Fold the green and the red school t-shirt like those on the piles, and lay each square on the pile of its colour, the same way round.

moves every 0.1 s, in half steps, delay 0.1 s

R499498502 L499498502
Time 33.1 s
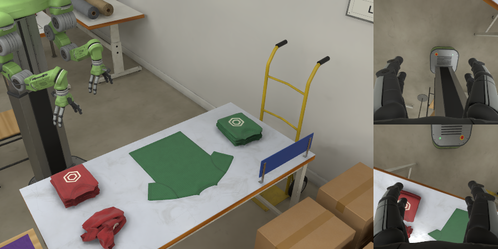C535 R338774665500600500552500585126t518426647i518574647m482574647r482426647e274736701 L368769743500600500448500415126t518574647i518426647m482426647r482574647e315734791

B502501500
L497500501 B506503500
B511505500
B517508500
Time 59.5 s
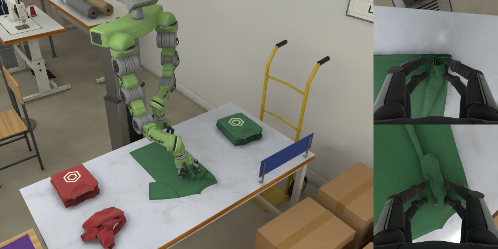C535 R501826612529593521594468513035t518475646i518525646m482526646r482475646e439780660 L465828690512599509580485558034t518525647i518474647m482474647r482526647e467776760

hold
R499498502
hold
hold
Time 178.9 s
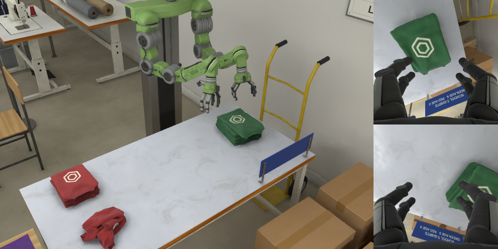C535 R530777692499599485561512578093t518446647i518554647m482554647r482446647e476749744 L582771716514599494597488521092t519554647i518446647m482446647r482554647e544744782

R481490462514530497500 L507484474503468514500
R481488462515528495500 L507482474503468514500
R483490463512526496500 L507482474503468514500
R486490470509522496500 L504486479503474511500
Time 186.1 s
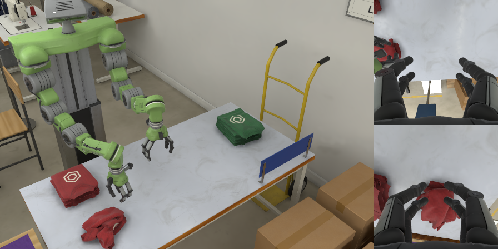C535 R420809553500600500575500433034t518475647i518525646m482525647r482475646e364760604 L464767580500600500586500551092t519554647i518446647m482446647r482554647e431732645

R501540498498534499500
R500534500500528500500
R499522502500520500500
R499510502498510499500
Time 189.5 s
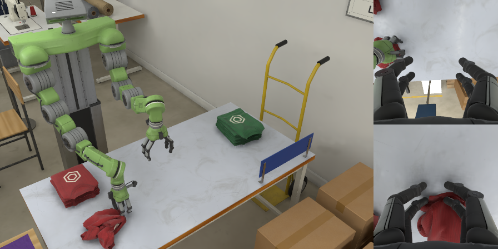C535 R420830552500600500558500418034t518475647i518525646m482524646r482475646e363765605 L464767580500600500586500551092t519554647i518446647m482446647r482554647e431732645

Rm500503502
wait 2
Rt500504500i500497500m500498501r500503500
R499504502t500506500i500496500m500495500r500504500
Ri500496500r500504500
R499504502t500506500i500496500m500495500r500504500
R497504501t500506500i500496500m500496500r500504500
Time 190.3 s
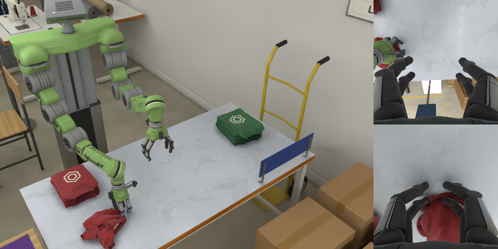C535 R420830552500600500558500418025t518481647i518521646m482521646r482479646e363765605 L464767580500600500586500551092t519554647i518446647m482446647r482554647e431732645

R497504501t500506499i500496500m500496500r500504500
R499504502t500506499i500496500m500496500r500504500
R499504502t500505500i500496500r500504500
R499502502i500496500m500497501r500504500
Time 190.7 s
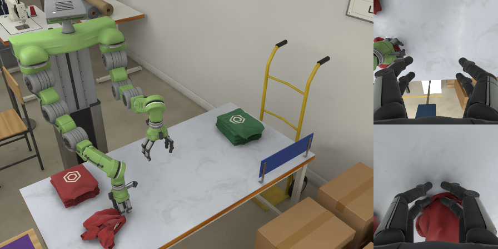C535 R420830551500600500558500418014t518487646i518517646m482517646r482483646e364764604 L464767580500600500586500551092t519554647i518446647m482446647r482554647e431732645

R497502501t500504500i500496500m500497501r500505500
R497502501t500505500i500496500m500497501r500505500
R499504502t500505500i500495500m500496500r500505500
R499504502t500504500i500495500m500496500r500505500
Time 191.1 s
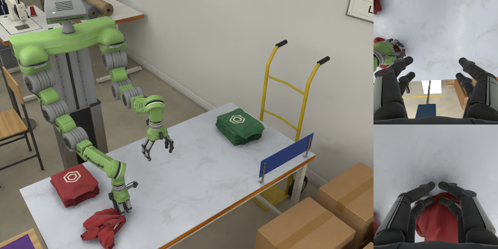C535 R421830551500600500558500418003t518494646i518512646m482513646r482488647e364764604 L464767580500600500586500551092t519554647i518446647m482446647r482554647e431732645

Rt500505500i500495500m500496500r500505500
R496504502t500505500i500495500m500496501r500506500
Ri500494500r500506500
R496506502i500493499m500496500r500507499
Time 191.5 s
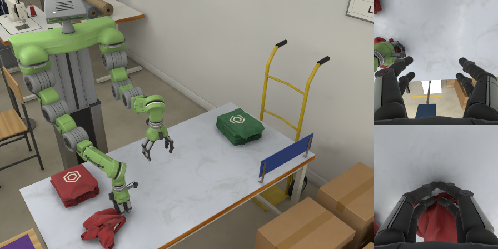C535 R421830551500600500558500418000t518497648i518510648m482510647r482491648e364764604 L464767580500600500586500551092t519554647i518446647m482446647r482554647e431732645

Rt500503499i500491499m500499500r500508499
R495506504t500504498i500494497m500498499r500505497
Rt500513494i500482491m500486494r500517492
Rt500524486i500468479m500470483r500531480
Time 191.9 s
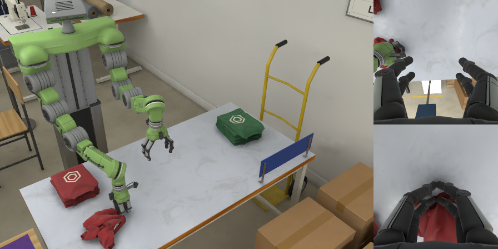C535 R421830551500600500558500418000t518496648i518508649m482510647r482494648e364764604 L464767580500600500586500551092t519554647i518446647m482446647r482554647e431732645

Rt500532477i500456466m500459471r500542467
Rt500533476i500455464m500460470r500542466
Rr500540467
Rt500531477
hold
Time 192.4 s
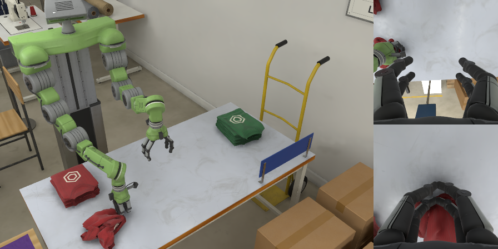C535 R421830551500600500558500418000t518499647i518508648m482506645r482497646e364764604 L464767580500600500586500551092t519554647i518446647m482446647r482554647e431732645

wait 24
R500496504
R500488504
R501476506
R503468507
R505464508
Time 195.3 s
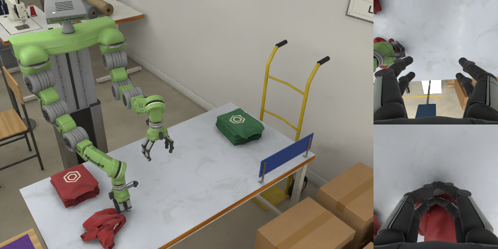C535 R421827551500600501558500418000t518499647i518508648m482506645r482497646e364763604 L464767580500600500586500551092t519554647i518446647m482446647r482554647e431732645

R506464506
R504470505
R502478504499498502500
hold
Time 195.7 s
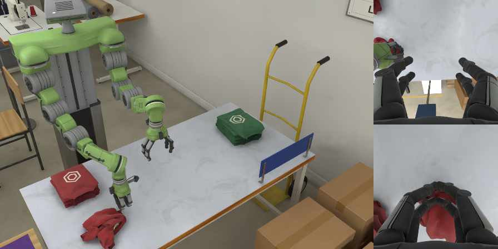C535 R422821552500600500558500418000t518499647i518508648m482506645r482497646e365762604 L464767580500600500586500551092t519554647i518446647m482446647r482554647e431732645

R499496502500500500500t500501498i500491496m500497499r500505498
R498498503t500499498i500493497m500499500r500503498
Rt500501497i500491496m500497498r500505497
Rt500508494i500485492m500489494r500513492
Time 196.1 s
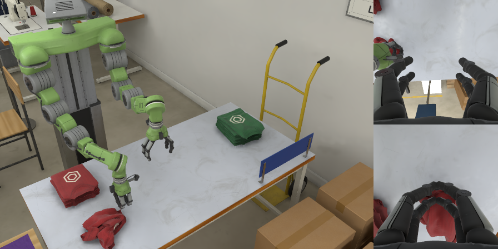C535 R423820552500600500558500419000t518495647i518507647m482508646r482495647e365762604 L464767580500600500586500551092t519554647i518446647m482446647r482554647e431732645

Rt500505497i500491496m500494497r500507496
R499494502t500497499i500500498m500502499r500498498 L504500512497502498500
R497488501t500481501i500517501m500517502r500481501 L510502522493502496500
R498480499500498500500t500474501i500530501m500528502r500470501 L516504538489504495500
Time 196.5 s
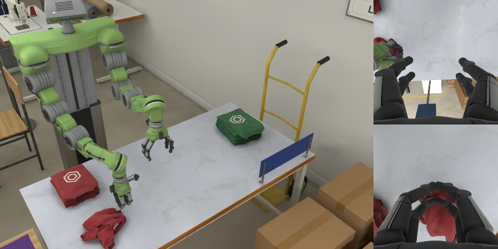C535 R423819552500600500558500419000t518492646i518507646m482508645r482494645e365762604 L465767581501600499586500550092t519554647i518446647m482446647r482554647e430734647

R498474499t500474501i500528501m500526502r500472502 L521504549485506493500e498532548
R498472499498498499500m500516500e503486495 L525504554485506490500e494530555
R498474496498496499500t500494499i500507499e505492492 L525504554485506490500e494532555
R496480495i500502499r500498499e505494492 L524508553484506492500e493536552
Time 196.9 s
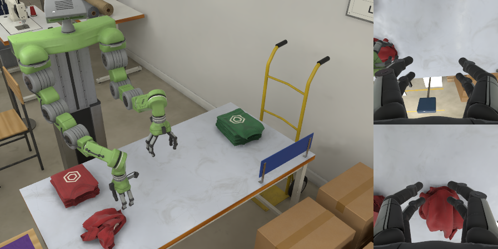C535 R423814552500600500559500420055t518464647i518535647m482535647r482465647e366760604 L470768591507599488588500547092t519554647i518446647m482446647r482554647e429742659

R495482492500498500500t500501500m500500499 L524506548484506492500e494534551
R495490490500498500500i500499500m500499500 L522504547485506493500
R492494486500498500500 L524504548485506493500
R488496478500498500500r500501500 L523504550487504494500
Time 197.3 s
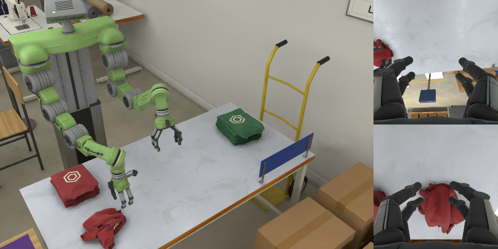C535 R422812550500600500561500421055t518465647i518536647m482535646r482465646e366759602 L475769601511596475590500543092t519554647i518446647m482446647r482554647e427749670

R482496472500498500500t500501500i500499500m500499500 L522506552487504494500
R476498466500496500500 L524506553488504493500
R472498459 L524506553488504493500
R469498455 L523504550487504494500
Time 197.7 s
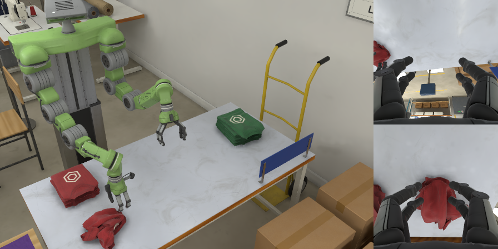C535 R418811543500600500563500422053t518466647i518535647m482535647r482465646e365756598 L481770611515593466592500540092t519554647i518446647m482446647r482554647e425756679

R468496454500498500500 L521504549487504494500
R469498455498496499500 L522506547485504493500
R472498459498496499500 L522504544485506493500
R475506465 L520502543487504494500
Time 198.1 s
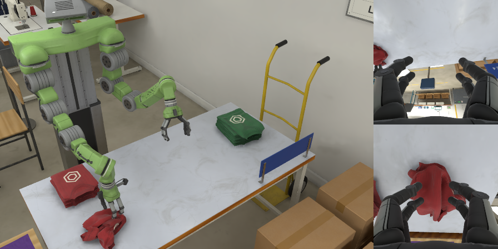C535 R412811533500600500564500423053t518466647i518535647m482535646r482465646e363753592 L486772621518588455593500537092t519554647i518446647m482446647r482554647e423762687

R479518473 L517500541490502496500
R485534483 L513500532
R489544491 L510500522
R494542494 L504500512
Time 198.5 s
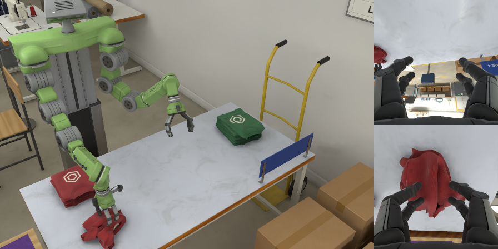C535 R409817528500600500565500424053t518466647i518535647m482535646r482465646e362753589 L490772628519585450594500535092t519554647i518446647m482446647r482554647e423763690

R497532498 L501498506
R497516501
hold
R496500502
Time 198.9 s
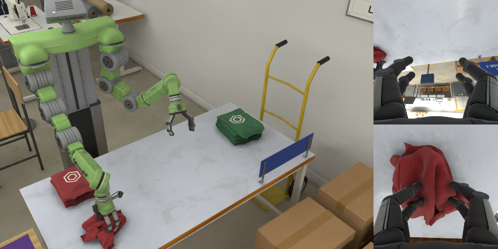C535 R408822527500600500565500424053t518466647i518535647m482535646r482466646e362753589 L490772629519585450594500535092t519554647i518446647m482446647r482554647e423763690

hold
hold
hold
Rt500504500i500495500m500496500r500504500
Rt500505500m500495500r500505500
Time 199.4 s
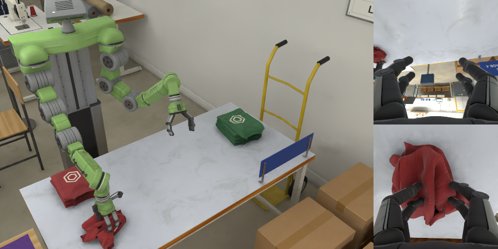C535 R408823527500600500565500424051t518466647i518534647m482534646r482466646e362753589 L490772629519585450594500535092t519554647i518446647m482446647r482554647e423763690

Rt500505500i500495500m500495500
Rt500505500i500495500m500495500r500505500
Rt500505500i500495500m500495500r500505500
Rt500505500i500495500m500495500
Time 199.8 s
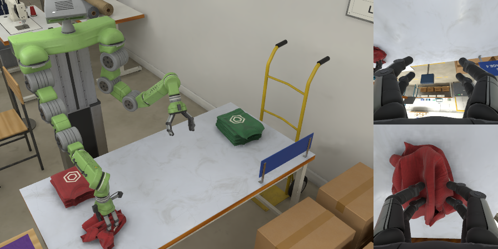C535 R408823527500600500564500424041t518472647i518529647m482529647r482471646e362753589 L490772629519585450594500535092t519554647i518446647m482446647r482554647e423763690

Rt500505500i500495500m500495500r500505500
Rt500505500i500495500m500495500r500504500
Rt500505500i500495500m500495500r500505500
Rt500505500i500495500m500495500r500505500
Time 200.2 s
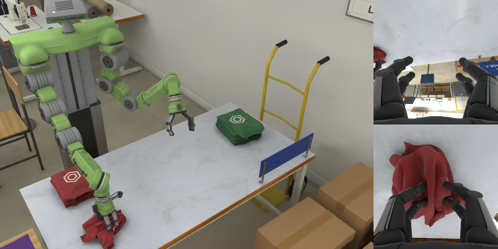C535 R408823527500600500564500424028t518479647i518522647m482523647r482476646e362753589 L490772629519585450594500535092t519554647i518446647m482446647r482554647e423763690

Rt500505500i500494500m500495500r500505500
Rt500505500i500494500m500495500r500505500
Rt500506500i500494500m500495500r500505500
Rt500506500i500494500m500494500r500505500
